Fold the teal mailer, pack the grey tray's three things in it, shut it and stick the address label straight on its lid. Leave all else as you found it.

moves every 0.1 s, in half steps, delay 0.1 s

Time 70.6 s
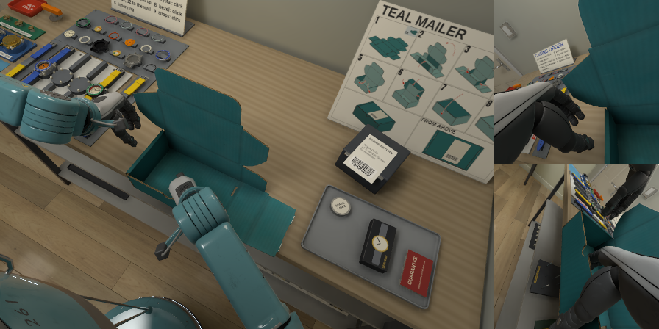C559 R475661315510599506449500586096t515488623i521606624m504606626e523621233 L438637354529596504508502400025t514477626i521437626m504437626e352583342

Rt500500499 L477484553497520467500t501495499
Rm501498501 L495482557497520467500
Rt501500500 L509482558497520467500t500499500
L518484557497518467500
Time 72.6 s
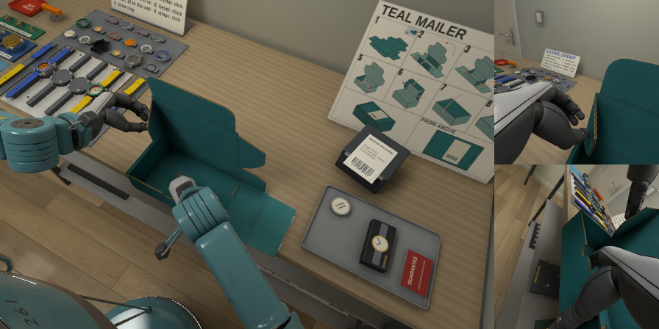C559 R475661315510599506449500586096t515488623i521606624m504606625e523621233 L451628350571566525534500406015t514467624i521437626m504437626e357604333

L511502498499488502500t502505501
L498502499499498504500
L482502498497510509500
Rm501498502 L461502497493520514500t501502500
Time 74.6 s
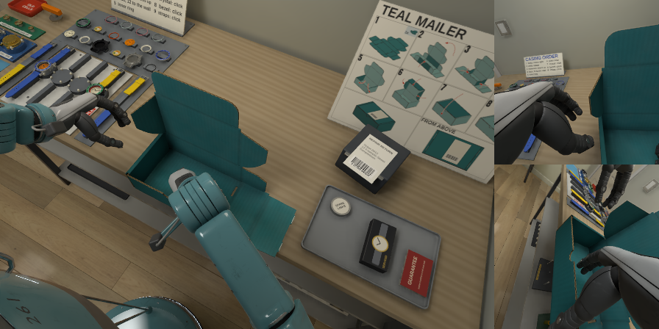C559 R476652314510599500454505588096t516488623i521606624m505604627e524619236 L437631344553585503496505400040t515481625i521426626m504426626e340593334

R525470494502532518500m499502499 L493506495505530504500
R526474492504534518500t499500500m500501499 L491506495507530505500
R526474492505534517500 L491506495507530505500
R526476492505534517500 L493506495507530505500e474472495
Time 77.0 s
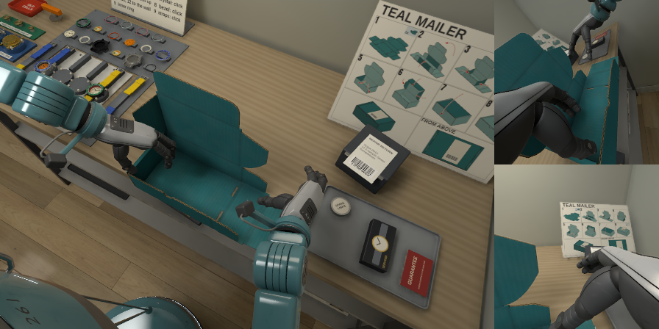C559 R527641322479570568588482545096t515488623i521606624m504606625e503634209 L457640331505600494402504481056t515489625i521418626m504417626e361575345

R525506526511520506500 L537502511506514508500
R512504513 L520502505503508503500
R505500504502504501500
L499500502500500500500
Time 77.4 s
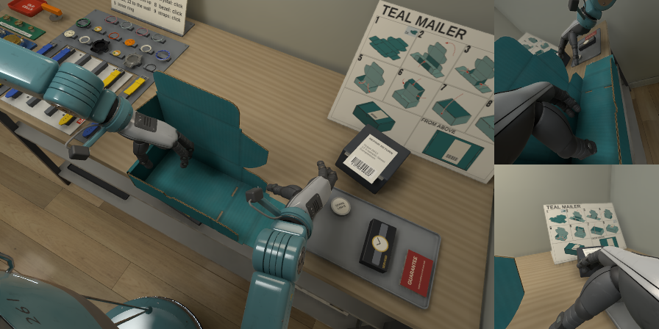C559 R531642326484566573592483536096t515488623i521606624m504606625e499635213 L461641332501600496401500489056t515489625i521418626m504417626e368574346

hold
L500500500
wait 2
L499498497
hold
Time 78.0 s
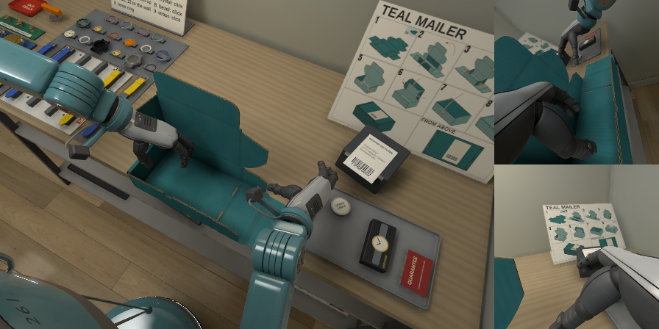C559 R531642326484566573592483535096t515488623i521606624m504606625e498635213 L461640332501600496401500488056t515489625i521418626m504417626e368573346

L501500498
hold
hold
hold
R510512508 L500502500500502500500
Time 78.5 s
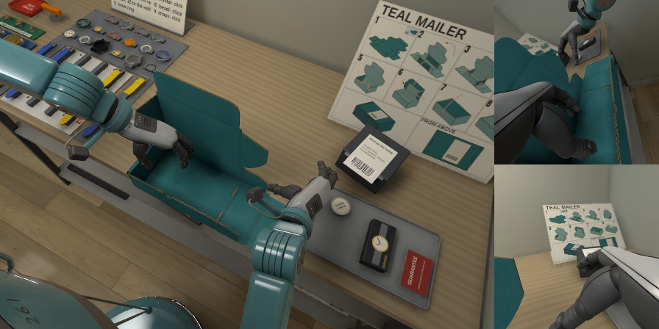C559 R531642326484566573592483535096t515488623i521606624m504606625e498635213 L461640332501600496401500488056t515489625i521418626m504417626e368574346

R521522520500502500500 L504506501
R520534539500504500500 L508516503500504500500
R508540549500506500500e488502547 L509528505
R483532536500508500500e477506534 L510534508
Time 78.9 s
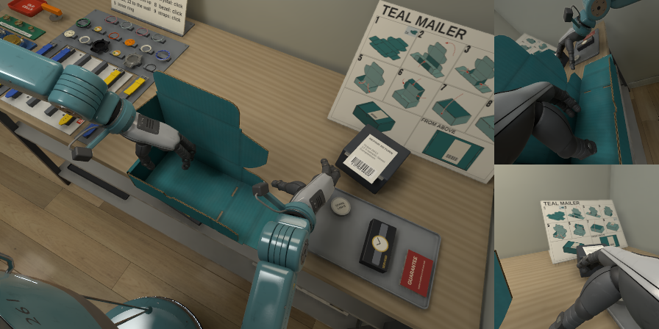C559 R534649333486566574593483533096t515488623i521606624m504606625e498635220 L463644332500600496400500490056t515489625i521418626m504417626e370575346

R465518515500508500500e470508513 L510534508
R468508495500508500500e476506496 L507530505
R479502486500506500500e486502487 L505522504
Re495502490 L504512501
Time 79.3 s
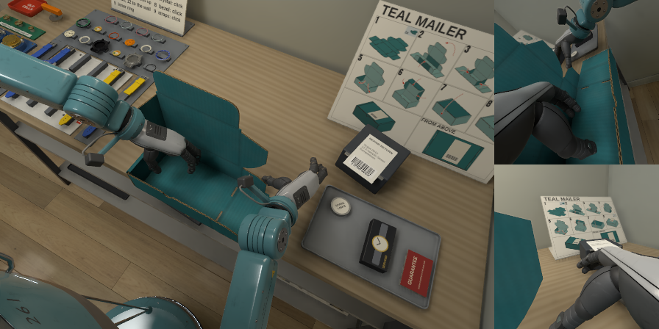C559 R529651334490566574594483529096t515488623i521606624m504606625e494637221 L464649333501600496400500490056t515489625i521418626m504417626e372578346

hold
R500502500
hold
hold
hold
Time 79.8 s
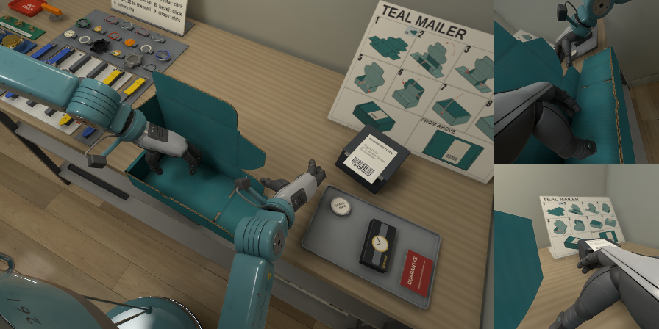C559 R528651333490566574594483528096t515488623i521606624m504606625e493637220 L464650334501600496400500490056t515489625i521418626m504417626e372579345

hold
L499498502
hold
Rt500499500
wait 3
L498522506
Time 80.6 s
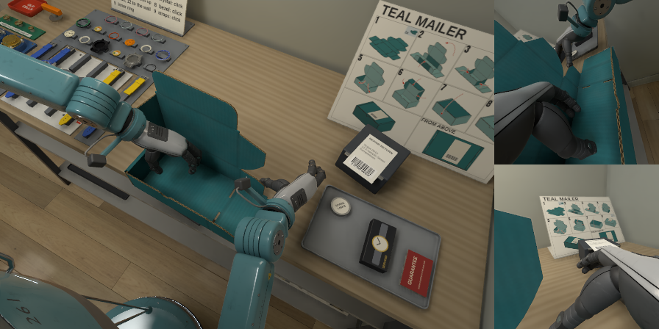C559 R528651333490566574594483528096t515487623i521606624m504606625e493637220 L464650334501600496400500490056t515489625i521418626m504417626e372579345

L495542509500502500500e503514497
R500500500 L494552511e504518495
L495548509e506522494
Re530494492 L497530503
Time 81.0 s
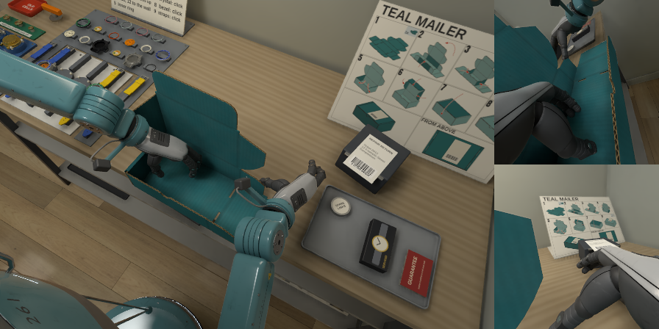C559 R528651333490566574594483528096t515487623i521606624m504606625e493637220 L463659336500600496400500491056t515489625i521418626m504417626e373581345

Re560486487 L500510500
R500500500e572478487 L500506500500500500500
Re571474491
R499500502e572470495
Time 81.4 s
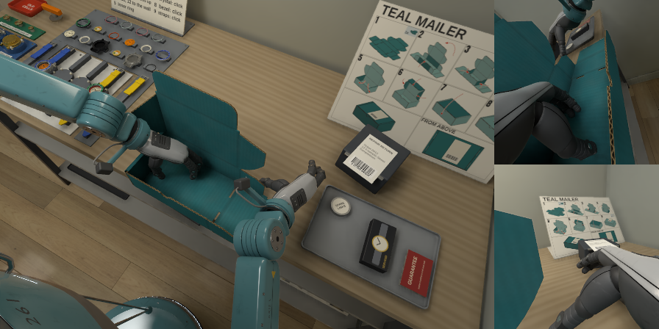C559 R528651333490566574594483528096t515487623i521606624m504606625e506633218 L464660336501600496400501492056t515489625i521418626m504418625e373583344

R500500500500500500500e566470498
R496500492500504500500e535482495 L498514499t500499499m499499500
R489500483499510502500e499500491 L498520499
R475500468499520502500e465518486 L496522501
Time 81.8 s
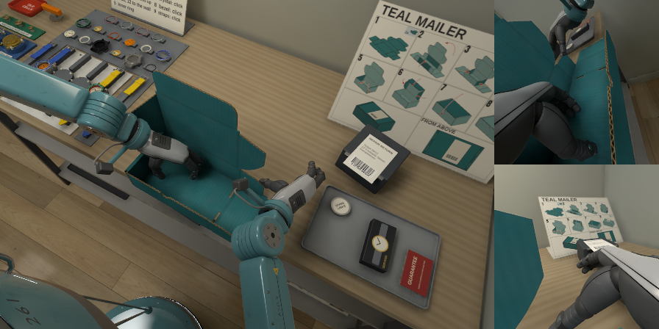C559 R527651331493566575595483524096t515488623i521606624m504606625e514629217 L464661336501600497400501492057t515491624i521418626m504419625e374583344

R461500455499530504500e440530483 L496522501t500497500m500497501
R444498455497536503500e419534495
R433498466497538503500e411532511 Lt501495501
R429498484496538505500e424522537 Lm500496502
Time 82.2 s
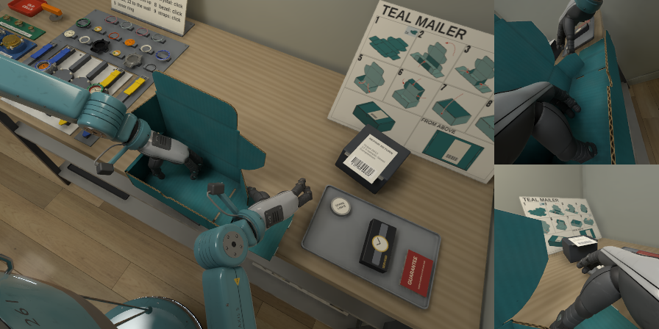C559 R517650322509567574599485501096t515489623i521606624m504606625e499635215 L464661336502600496400501492057t515491624i521418626m504419624e374583344

R432498502495538507500e442510562 Lt501494501
R440498519496538505500e441504579 Lm500495502
R450498533496538505500t501497499e431498588
R465498539495534507500e446488589 Lt501493501
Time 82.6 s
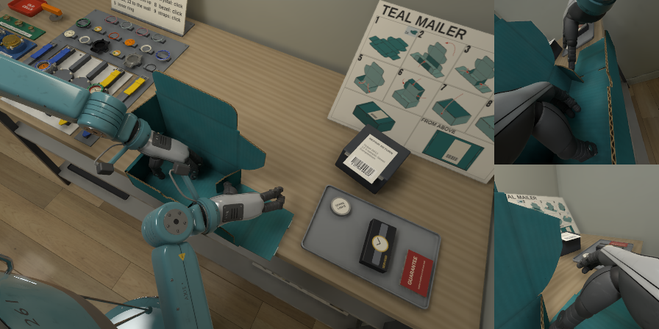C559 R505650324527569567596489474096t514489623i521606624m504606625e486637230 L464660336501600497400501492057t515491624i521418626m504419625e374583344

R480496540495530507500e471480583 Lm500494502
R493498527497520503500e492482559
R498498512e505490527
R501490492500498500500e513500494 Lt500496500i500502500m500498501
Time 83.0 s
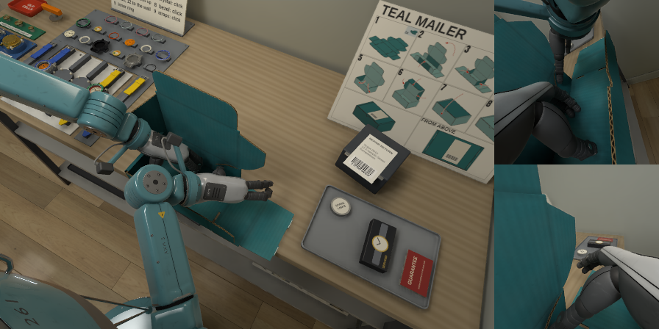C559 R503650329534571561591490460096t515487623i521606624m504606625e482634241 L464660336501600497400501492057t515490625i521418626m504419625e374583344

R502476475500492500500t502499499e520508473 Lt500491499i500505499m500501500
R509464463499480496500 Lt501486498i500509499m500504499
R520458454500472494500 Lt501485498
R528466444501466492500t499502501 Lt501487499i500503500m500502500
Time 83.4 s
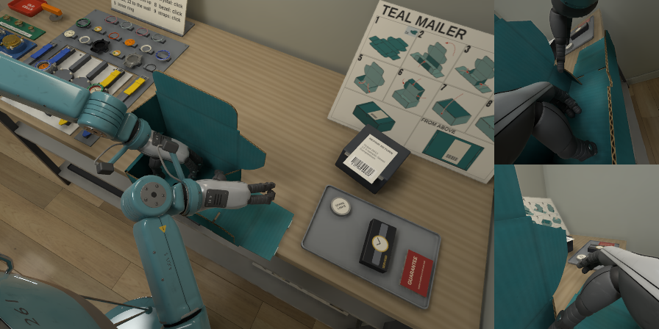C559 R504642321528570565595488472096t516486622i521606624m504606625e490635233 L464661336501600497400500492052t515490624i521425625m504420624e374583344

R532482439501464492500 Lt500490500i500498501m500500501
R533492435501464490500e585482390 Lt500494500i500496500
R534496433503464492500e591466386 Lt500498500i500495500m500498501
R526506431502462494500e589450379
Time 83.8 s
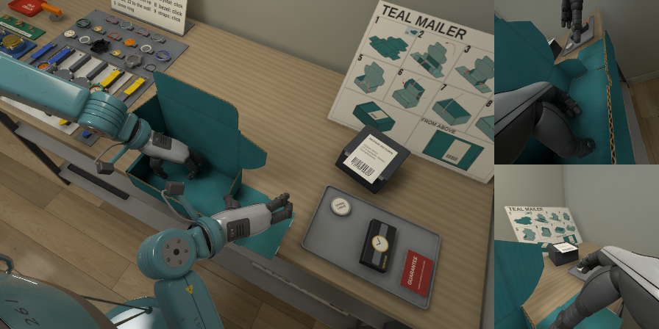C559 R510639308514568572598482498096t515488623i521606624m504606625e508632210 L464661336501600497400501492048t515485624i521423625m504421624e374583344

R518514430502462494500e581434382 Lt500501500i500497500
R510516442504470495500e565432404
R504516457503478497500 Lt500501501m500497501
R503510478500488500500 Li500498501
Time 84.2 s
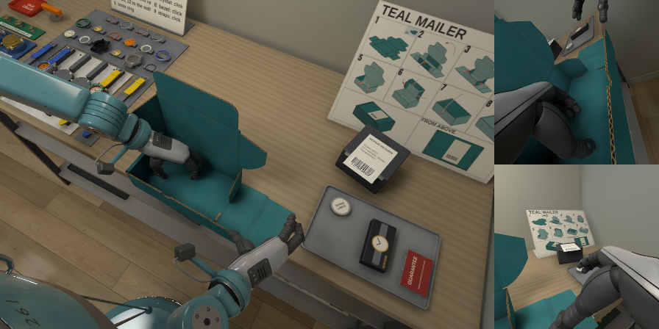C559 R512642295499566575596479520096t515488623i521606624m504606625e522619190 L464661336501600497400501492050t515486624i521420625m504421624e374583344

R503504492 Lt500502501
R502502501500500500500 Li500499500
hold
hold
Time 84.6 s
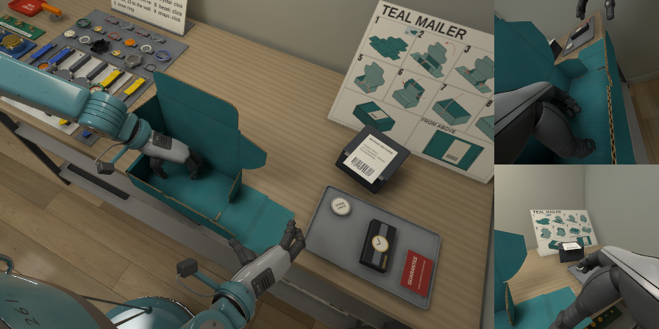C559 R512642294498566575595479522096t515488623i521606624m504606625e523617188 L464661336501600496400501492051t515486624i521419625m504421625e374583344

hold
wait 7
R493518508500498500500
R490534518502496501500
R496536537502500501500
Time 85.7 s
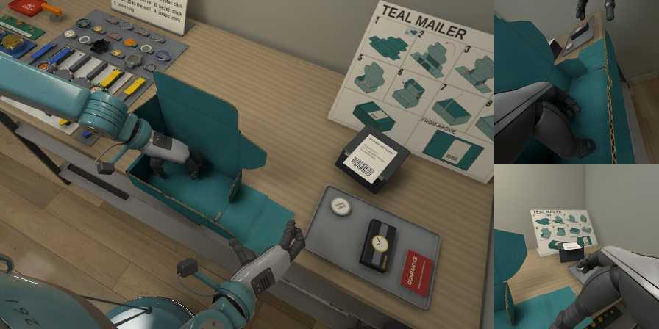C559 R511645295497566575595479522096t515488623i521606624m504606625e521619189 L464661336501600497400501492051t515486624i521418625m504421625e374583344

R506530555500506500500
R501518570499516502500
R489506574499524502500e444556588
R465498570498520499500e439548589
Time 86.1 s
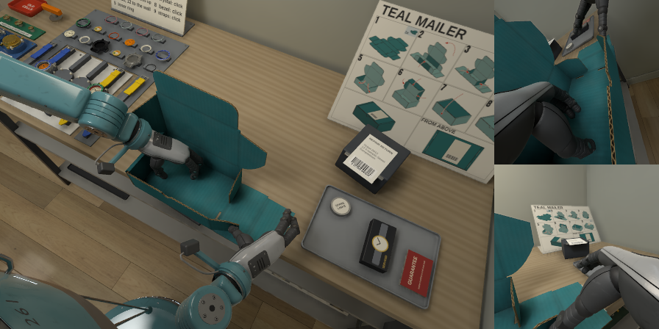C559 R511650307502566576597479515096t514488623i521606624m504606625e512629202 L464661336501600497400500492051t515486624i521418625m504421625e374583344

R447496560e442536575
R436496543496494501500e458522553
R437494529492484499500t502500500e478510533
R447494513492484499500e490502516
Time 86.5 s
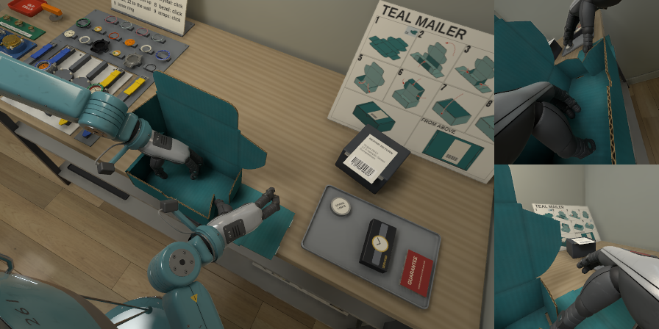C559 R500649318505567574597479513096t514489623i521606624m504606625e503634214 L464661336501600497400500492051t515486624i521418625m504421625e374583344

R458494500494486500500e494500504
R474496495
R492498497t501498499
R509490505504502501500
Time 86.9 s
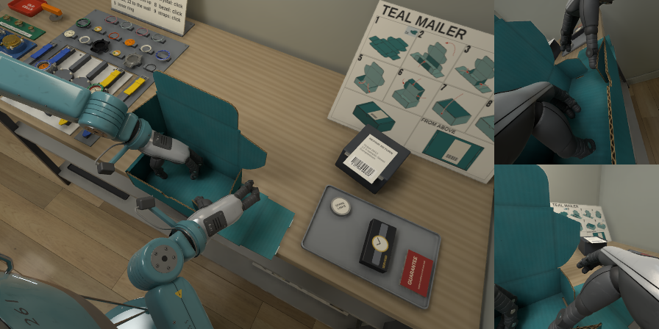C559 R492648318499570571595479521096t516489623i521606624m504606625e502634215 L464661336501600497400500492051t515486624i521418625m504421625e374583344

R523478508508506501500
R530464500509504503500t500498498
R531458483509498505500t499496498
R520474462507484511500t499499500
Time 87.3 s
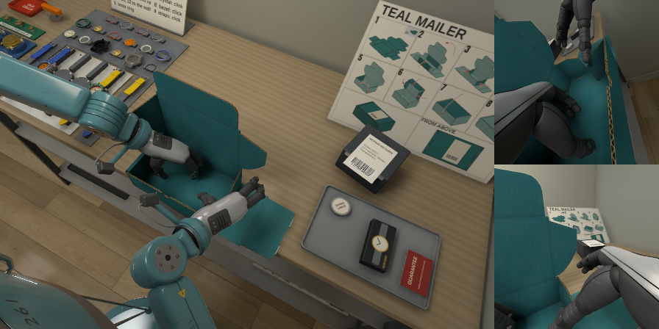C559 R496643318500567574596479518096t517487622i521606624m504606625e504634215 L464661336501600496400500492051t515486624i521418625m504421625e374583344

R504494446506474513500t499502501e566462421
R492510438505470515500t499502502e567450411
R482522436507470517500e555444409
R473538433510474520500e534446408
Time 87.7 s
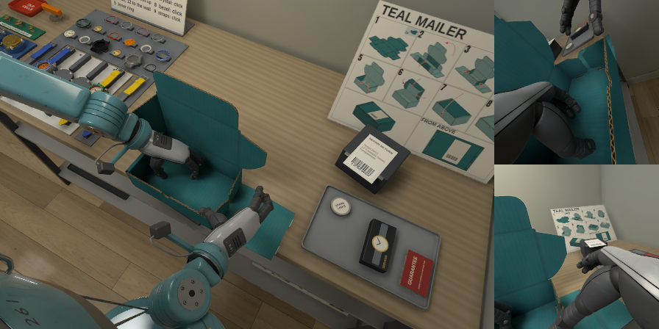C559 R496641306480562576593488535096t515487623i521606624m504606625e518623195 L464661336501600497400500492051t515486624i521418625m504421624e374583344

R467554431512478521500e511452413
R465562431514482520500e492462421
R465560437516484520500
R475548457517488517500
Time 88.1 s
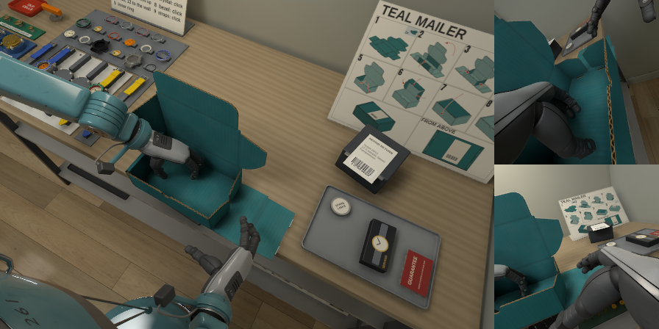C559 R489650293462552576588496547096t515487623i521606624m504606625e519616182 L464661336501600497400500492051t515486624i521418625m504421625e374583344

R486532480516494514500e449508463
R483508505523496512500e386532458
R490518499516496510500e310538450
R499552478499496508500e282528470
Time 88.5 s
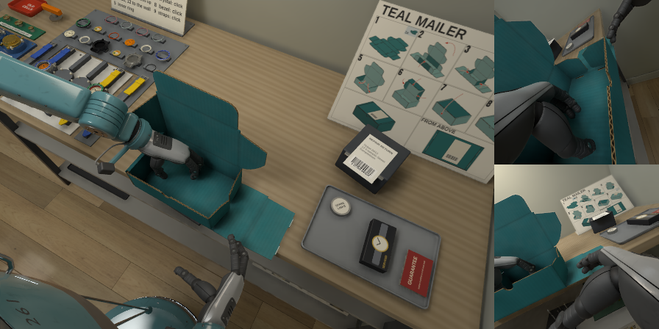C559 R484655288451534580585498553096t515487623i521606624m504606625e494620169 L464661336501600496400500492051t515486624i521419625m504421624e374583344

R500552475501498509500e298516508
R500516487513502507500e365508523
R501496498512502502500e444502514
hold
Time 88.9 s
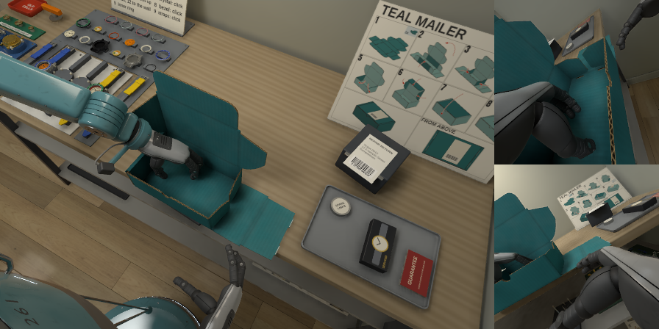C559 R484662284449528581585501553096t515487623i521606624m504606625e465622170 L464661336501600496400501492051t515486624i521419625m504420625e374583344

hold
hold
hold
hold
R501500503
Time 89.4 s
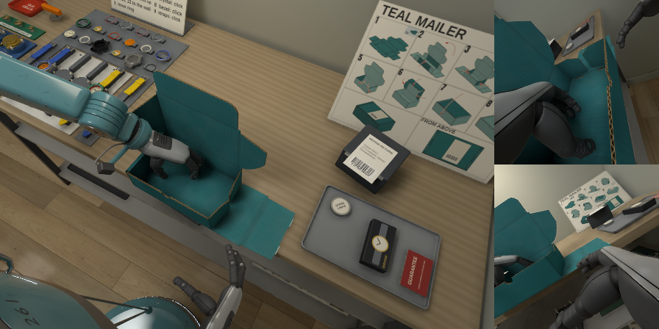C559 R484662284449528581585500553096t515487623i521606624m504606625e465622171 L464661336501600497400500492051t515486624i521419625m504421625e374583344

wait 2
R503518503505498504500
R504536506512496508500e479520537
R511544517516496510500e496530547
R520538528516496510500e519534549
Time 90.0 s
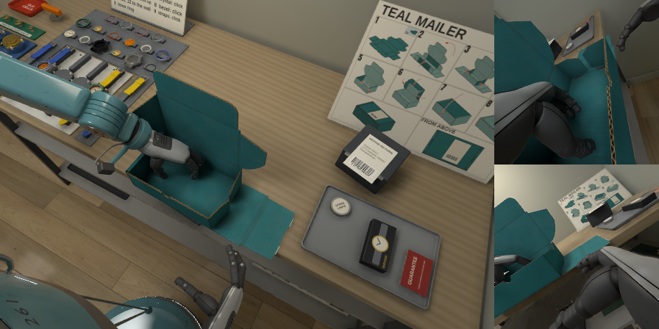C559 R484666285446521582584500555096t515487623i521606624m504606625e463626177 L464661336501600497400500492051t515486624i521419625m504421625e374583344

R524516536509498505500e536526532
R522488535e549512506
R518462521493496495500
R515448505488490492500
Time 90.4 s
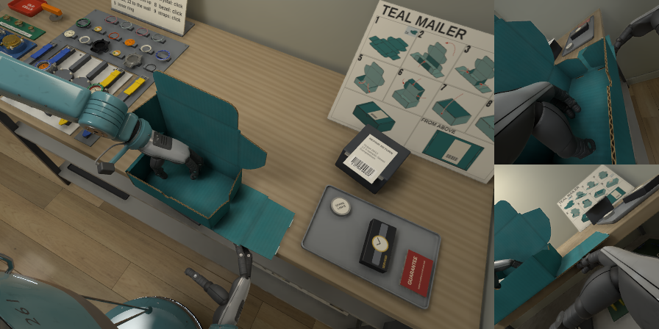C559 R489668291444515582583500556096t515487623i521605624m504606625e473629179 L464661336501600497400500492051t515486624i521419625m504421625e374583344

R511442506485480488500
R509446512484472486500
R510456518488466487500i501502500m500503500
R511468523491464488500t500505502i501494502m500497500
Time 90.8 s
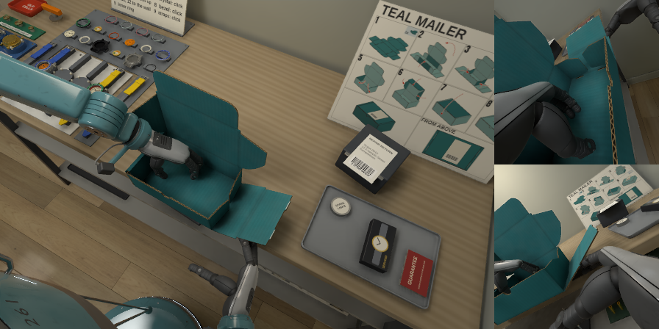C559 R490657292434529570573500568096t515487623i520605624m504606625e506620175 L464661336501600497400500492051t515486624i521419625m504421625e374583344

R514478526494468492500t500510502i501487502m500491500
R520484528496472494500t500513501i501485501m500488500
R525490532498476495500t500512500i501489500m500488500
R526492535498478495500t500510499i501498499m500489500
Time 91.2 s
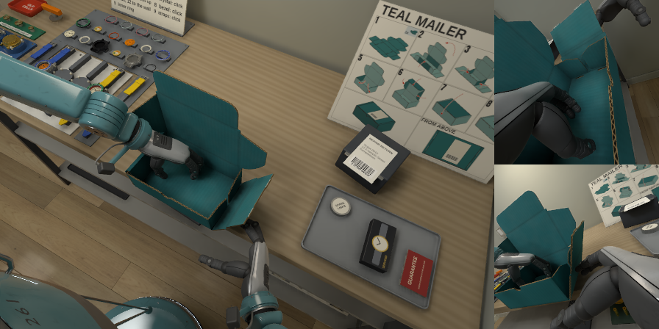C559 R493653297422535553556500583080t515499625i520591626m504596625e527612186 L464661336501600497400500492051t515486624i521419625m504421624e374583344

R524490534497480497500t500504500i501497500m500495500
R522486533497484497500t500502500i501500500m500499500e547470553
R518480534499490497500t500501500i501498500m500498500e542468544
R516474533499496496500e535468538
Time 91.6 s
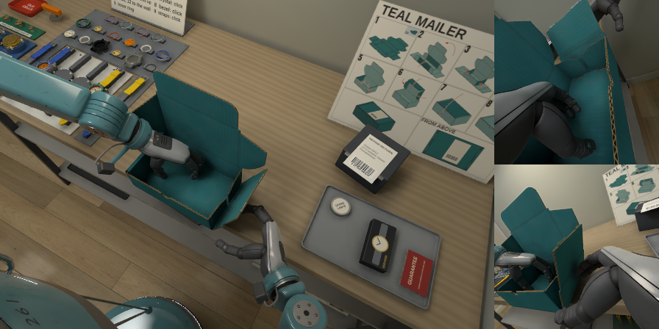C559 R498651302418538542546500589068t515505624i520587625m504589625e535608194 L464661336501600497400500492051t515486624i521419625m504421624e374583344

R512472532e531468532
R508470530497500497500i501501500
R503468529497504497500
R497464527495508496500i501502500
